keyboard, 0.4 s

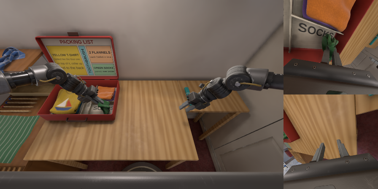R 247 560 335, -47 88 2, 88 47 -3, 40. L -258 586 394, 50 86 -1, 85 -49 17, 9. Base. Head 0 52. Camera 691, 0 79 62, 100 0 0

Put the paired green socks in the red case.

L> a7 f17 s1 x4
